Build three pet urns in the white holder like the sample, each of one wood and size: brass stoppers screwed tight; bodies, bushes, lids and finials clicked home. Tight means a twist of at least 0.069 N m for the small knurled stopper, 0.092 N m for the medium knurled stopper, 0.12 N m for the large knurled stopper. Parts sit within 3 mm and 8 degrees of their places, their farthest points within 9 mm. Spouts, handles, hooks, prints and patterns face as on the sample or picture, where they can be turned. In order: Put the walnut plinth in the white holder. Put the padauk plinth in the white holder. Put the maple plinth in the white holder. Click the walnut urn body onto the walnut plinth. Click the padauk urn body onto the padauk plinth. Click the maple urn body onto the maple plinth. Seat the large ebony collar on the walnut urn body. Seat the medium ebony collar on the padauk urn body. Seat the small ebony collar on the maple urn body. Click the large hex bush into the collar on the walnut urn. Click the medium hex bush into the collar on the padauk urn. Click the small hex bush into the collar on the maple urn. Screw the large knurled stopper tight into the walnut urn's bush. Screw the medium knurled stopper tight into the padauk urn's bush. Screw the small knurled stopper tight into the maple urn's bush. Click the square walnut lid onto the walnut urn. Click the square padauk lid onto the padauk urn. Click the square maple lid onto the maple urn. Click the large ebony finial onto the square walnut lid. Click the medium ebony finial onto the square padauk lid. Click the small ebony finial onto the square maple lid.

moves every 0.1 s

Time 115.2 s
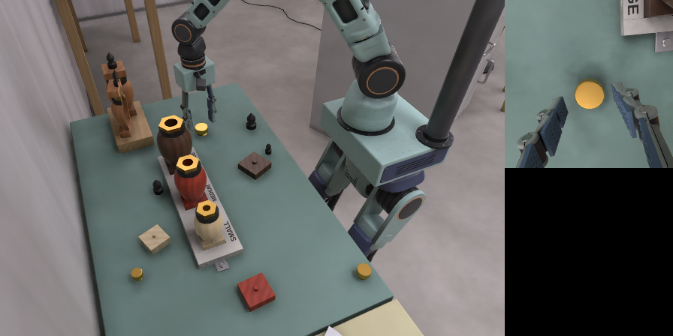C545 R461677486500600500417500445059e523547466

R500514499
R500510500
R500505500
hold
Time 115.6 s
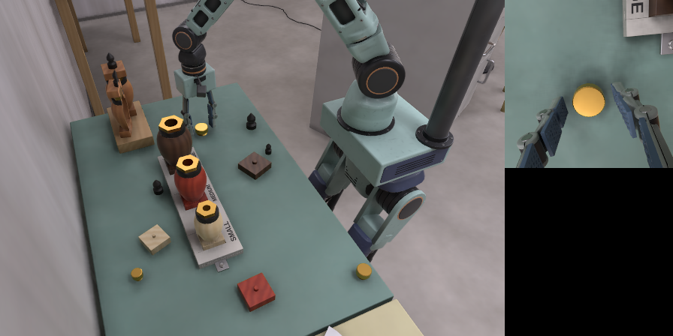C545 R461681486500600500417500445059e520549466

hold
R501500500500500500468
hold
hold
hold
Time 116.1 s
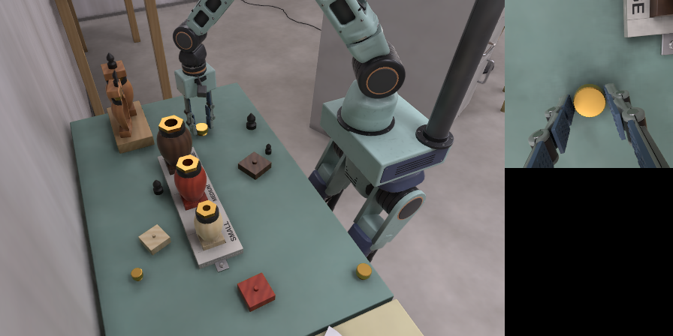C545 R461681486500600500417500445039e520549466

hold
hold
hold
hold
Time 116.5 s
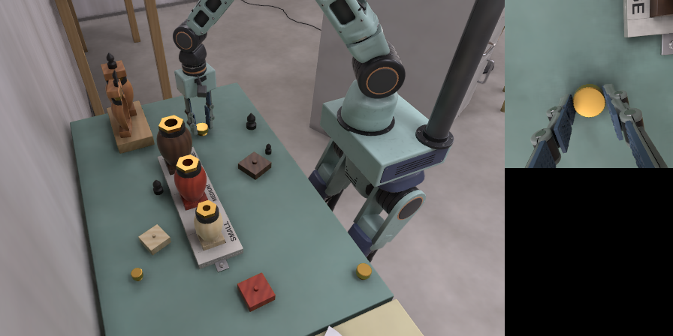C545 R461681486500600500417500445038e520549466

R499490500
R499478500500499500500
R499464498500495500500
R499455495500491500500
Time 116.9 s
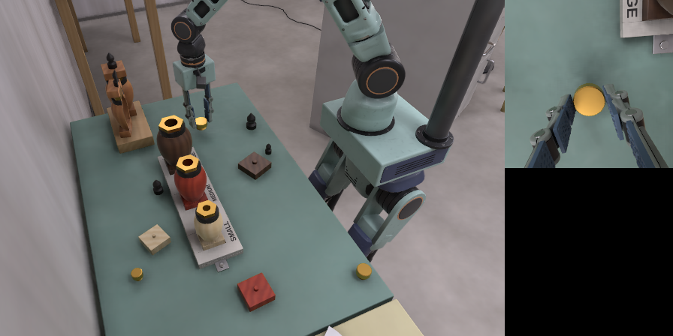C545 R460672485500600500418500442039e525546466

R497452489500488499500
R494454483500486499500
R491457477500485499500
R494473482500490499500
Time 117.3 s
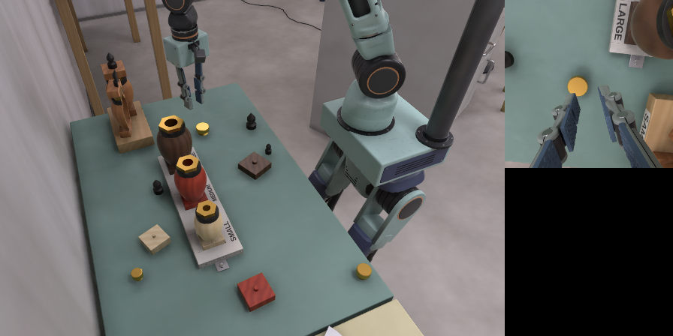C545 R459654480500600501430500429027e534540464

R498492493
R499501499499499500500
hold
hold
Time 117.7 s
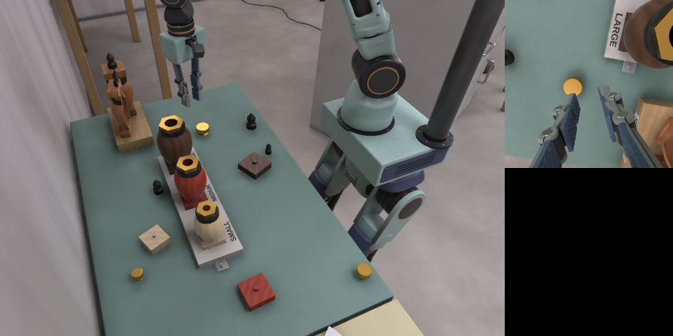C545 R458650477500600500434500425027e535540464

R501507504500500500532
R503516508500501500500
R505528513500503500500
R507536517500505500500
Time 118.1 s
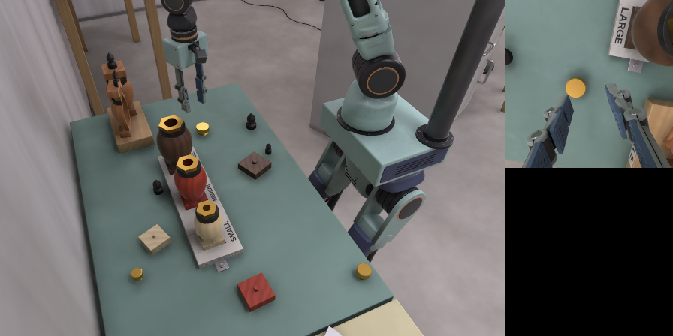C545 R458654479500600500433500425045e532541465

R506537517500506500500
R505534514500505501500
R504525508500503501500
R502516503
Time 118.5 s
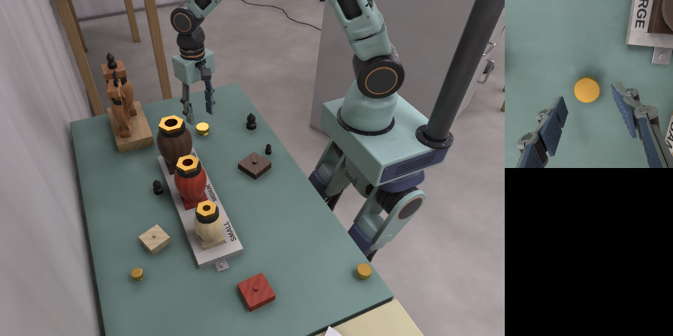C545 R461671486500600500428500431059e527545467

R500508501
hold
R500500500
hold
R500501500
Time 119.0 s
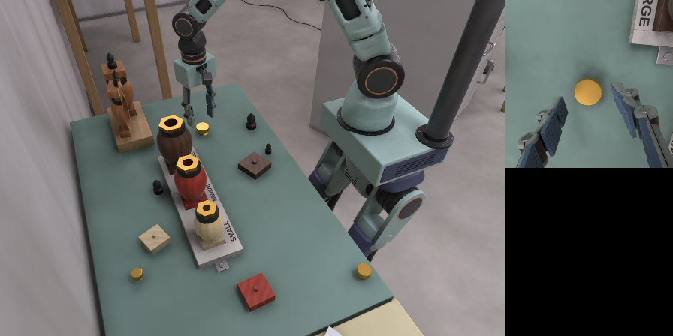C545 R461673486500600500428500431059e525546468

R500509500
R501518501
R501520501
R500516500
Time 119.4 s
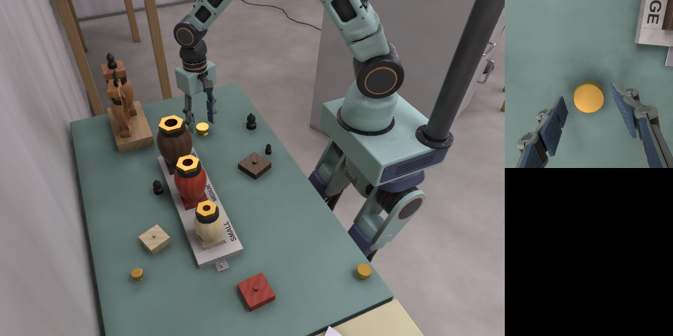C545 R461680486500600500428500431059e522548468

R500509500
hold
hold
R500500500500500500468
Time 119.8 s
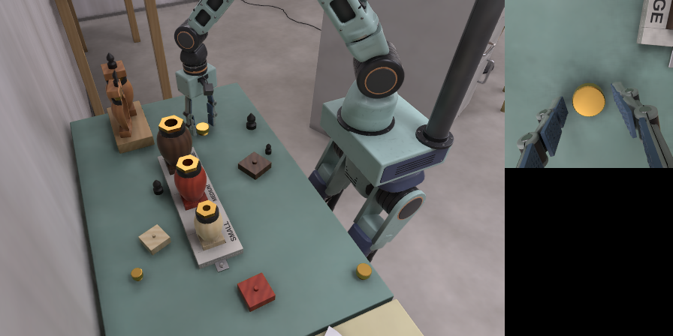C545 R461681486500600500428500431059e521549469

R500500500
hold
hold
hold
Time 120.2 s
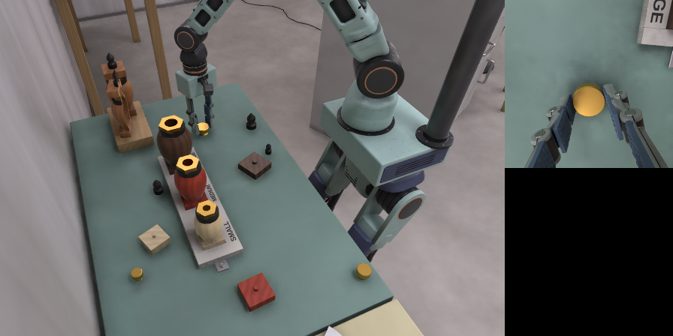C545 R461681486500600500428500431038e521549469

hold
hold
hold
R500490500
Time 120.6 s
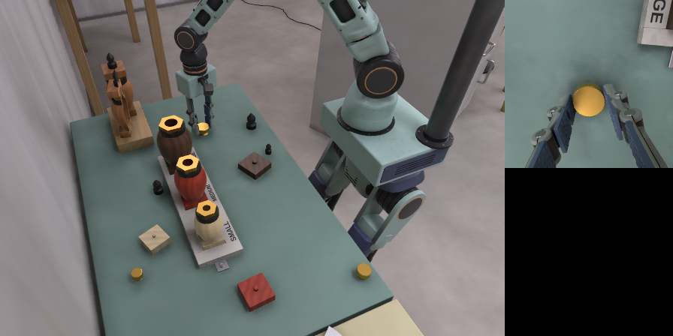C545 R461681486500600500428500431038e521549469

R500478499
R499464497500497500500
R498455495500494500500
R496451490500491500500
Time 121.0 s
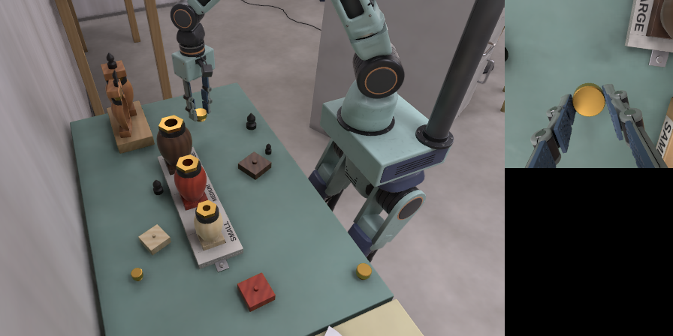C545 R461667485499600500431500428038e529544468

R494452483500490499500
R491456476500489499500
R489460470500489500500
R487465465500489500500
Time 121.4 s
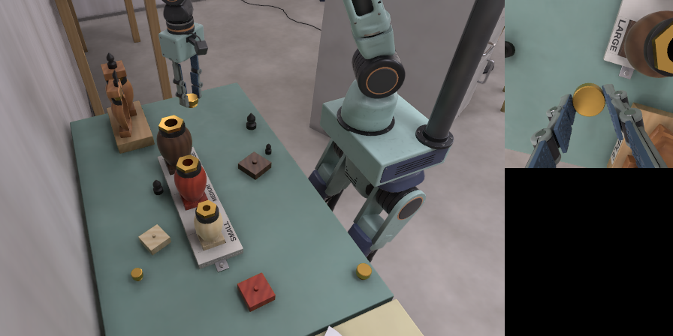C545 R457646473500600500445500416038e536540465

R485470461500489500500
R484477458500490500500e495502487
R484480458499491500500e492504486
R486484462499493500500
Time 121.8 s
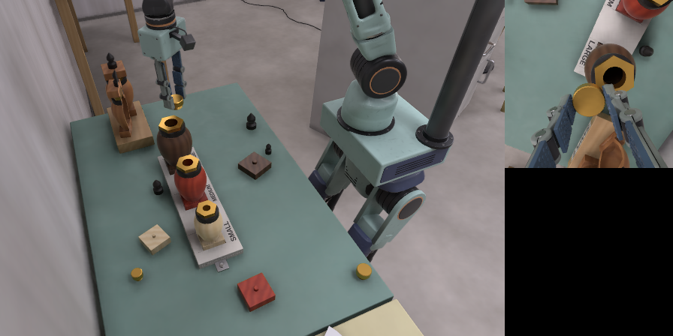C545 R450636456500600500458500409038e535540460

R489489470500495500500
R493499481
R496507491
R499507498
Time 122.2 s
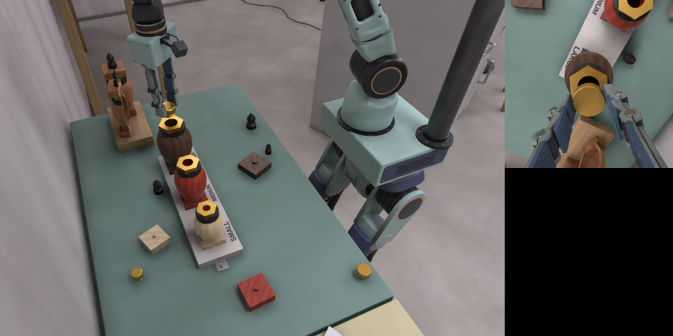C545 R447636448500600501460501408038e532542457

R500502500
hold
hold
R501506499
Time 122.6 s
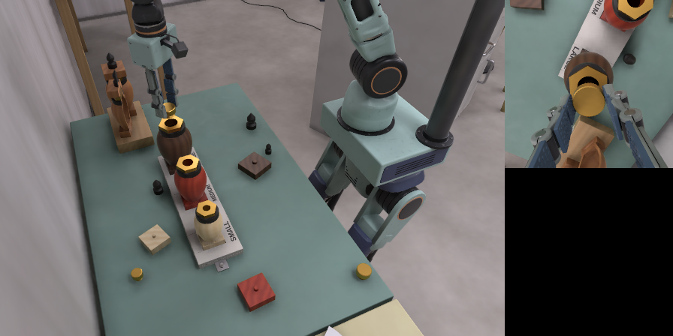C545 R448636448500600501460501408038e532542457

R503511499
R502513499
R501511499
R500509500
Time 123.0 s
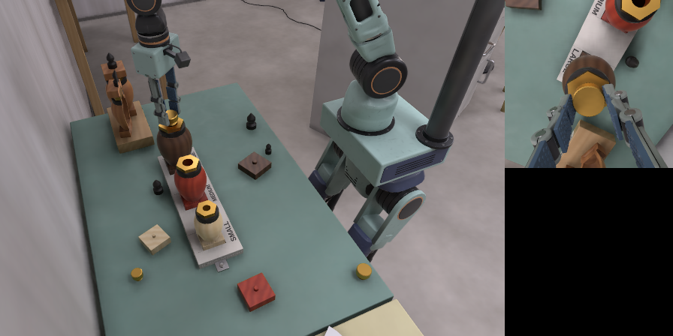C545 R448641448500600501460501408038e531543457

R500507500
R500504500
hold
hold
R499500500
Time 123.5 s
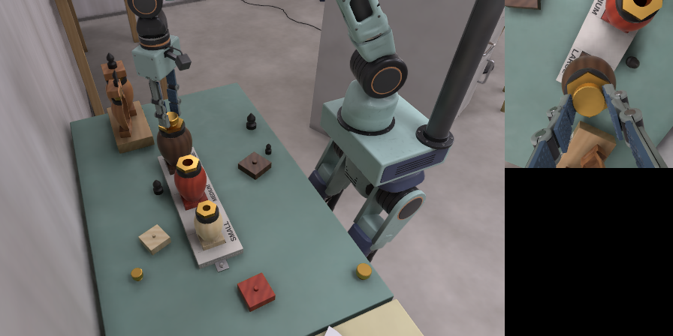C545 R448643448500600500460500408038e530543457

hold
hold
R500500500
hold
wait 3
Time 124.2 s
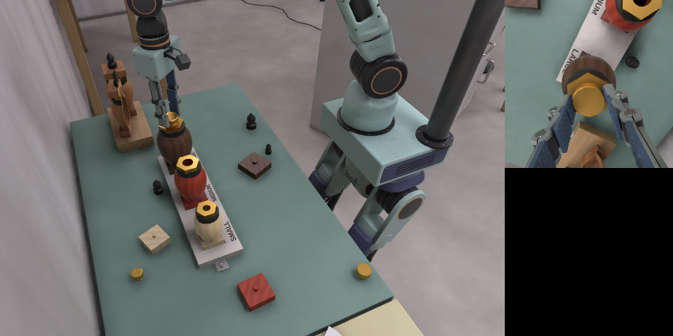C545 R448643448500600500460500408038e530543457

R500500500500504500506
R500501500500523500500
R500502500500543500500
R500502499500553500500
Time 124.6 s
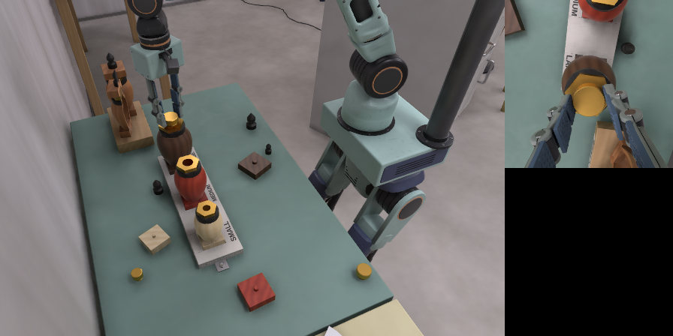C545 R448643448500600500432500426038e531543455

R500502499500555500500
R500502499500555499500
R500502499500555499500
R500502499500555499500
